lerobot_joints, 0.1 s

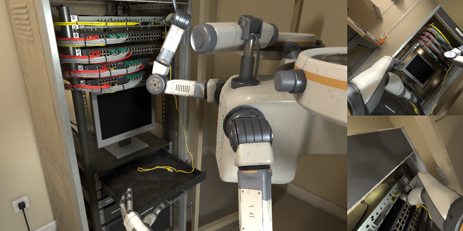R joints 87 13 13 115 117 95 -131, 318 -485 742, 74 -63 -24, -61 -77 17, 0, tips 15 39 125, 17 52 126, 6 45 63, -10 43 56, -22 41 51. L joints -6 35 -27 81 -16 62 119, 336 75 216, -12 -99 10, -93 8 -37, 96, tips 15 12 123, 21 -106 124, 4 -106 125, -13 -107 122, -28 -104 102. Torso joints 600. Camera 209 699 765, 5 -93 -38, -100 -6 0
{"right_j1.pos": 86.7, "right_j2.pos": 13.0, "right_j3.pos": 12.5, "right_j4.pos": 115.4, "right_j5.pos": 116.7, "right_j6.pos": 94.7, "right_j7.pos": -131.2, "right_grip.pos": 0, "right_thumb_x.pos": 15.4, "right_thumb_y.pos": 39.0, "right_thumb_z.pos": 124.8, "right_index_x.pos": 16.6, "right_index_y.pos": 52.2, "right_index_z.pos": 125.9, "right_middle_x.pos": 6.3, "right_middle_y.pos": 44.9, "right_middle_z.pos": 62.7, "right_ring_x.pos": -10.1, "right_ring_y.pos": 42.6, "right_ring_z.pos": 55.7, "right_little_x.pos": -21.8, "right_little_y.pos": 41.4, "right_little_z.pos": 50.8, "left_j1.pos": -6.1, "left_j2.pos": 34.8, "left_j3.pos": -26.5, "left_j4.pos": 81.0, "left_j5.pos": -16.1, "left_j6.pos": 61.6, "left_j7.pos": 118.7, "left_grip.pos": 100, "left_thumb_x.pos": 15.0, "left_thumb_y.pos": 12.0, "left_thumb_z.pos": 123.1, "left_index_x.pos": 21.1, "left_index_y.pos": -105.6, "left_index_z.pos": 124.2, "left_middle_x.pos": 4.0, "left_middle_y.pos": -106.2, "left_middle_z.pos": 125.3, "left_ring_x.pos": -12.6, "left_ring_y.pos": -106.9, "left_ring_z.pos": 121.5, "left_little_x.pos": -28.1, "left_little_y.pos": -104.4, "left_little_z.pos": 102.2, "t1.pos": 599.7}

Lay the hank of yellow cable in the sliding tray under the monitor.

{"right_j1.pos": 87.2, "right_j2.pos": 13.2, "right_j3.pos": 11.9, "right_j4.pos": 119.1, "right_j5.pos": 116.1, "right_j6.pos": 95.2, "right_j7.pos": -133.0, "right_grip.pos": 0, "right_thumb_x.pos": 18.5, "right_thumb_y.pos": 66.3, "right_thumb_z.pos": 112.2, "right_index_x.pos": 22.0, "right_index_y.pos": 23.9, "right_index_z.pos": 111.5, "right_middle_x.pos": 6.3, "right_middle_y.pos": 44.1, "right_middle_z.pos": 63.2, "right_ring_x.pos": -10.6, "right_ring_y.pos": 42.1, "right_ring_z.pos": 56.0, "right_little_x.pos": -21.1, "right_little_y.pos": 40.5, "right_little_z.pos": 51.6, "left_j1.pos": -6.2, "left_j2.pos": 34.9, "left_j3.pos": -26.5, "left_j4.pos": 81.1, "left_j5.pos": -16.1, "left_j6.pos": 61.6, "left_j7.pos": 118.7, "left_grip.pos": 100, "left_thumb_x.pos": 15.0, "left_thumb_y.pos": 12.0, "left_thumb_z.pos": 123.1, "left_index_x.pos": 21.1, "left_index_y.pos": -105.6, "left_index_z.pos": 124.2, "left_middle_x.pos": 4.0, "left_middle_y.pos": -106.2, "left_middle_z.pos": 125.3, "left_ring_x.pos": -12.6, "left_ring_y.pos": -106.9, "left_ring_z.pos": 121.5, "left_little_x.pos": -28.1, "left_little_y.pos": -104.4, "left_little_z.pos": 102.2, "t1.pos": 599.7}
